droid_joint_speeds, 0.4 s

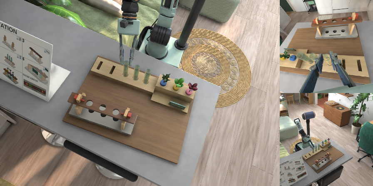R joints -3 -36 -29 126 14 55 -49, 353 -92 156, 64 22 -73, 32 -95 0, 26. Torso joints 177. Base. Camera 893 77 974, -45 -6 -89, -34 94 10

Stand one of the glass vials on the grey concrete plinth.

[-0.17, -0.05, -0.03, -0.12, -0.15, 0.08, 0.21, 0.84, 0.003, 0.000, 0.000, 0.000]
